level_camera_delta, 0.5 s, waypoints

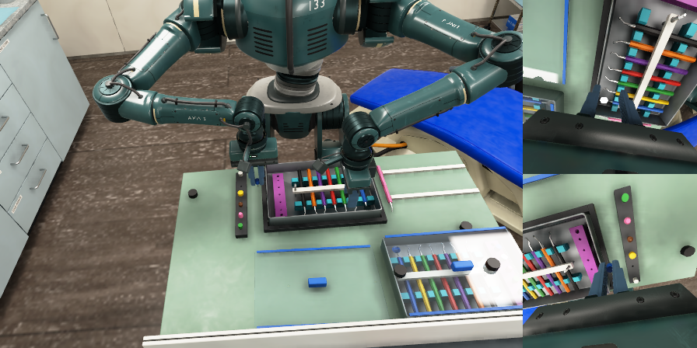R -68 711 657, -1 100 0, -100 -1 -3, 11. L 159 725 599, 0 100 1, -3 -1 100, 34. Base. Camera 1647, -6 72 69, 100 8 0

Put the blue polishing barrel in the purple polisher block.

R555528453500500500489 L445493389499501499500
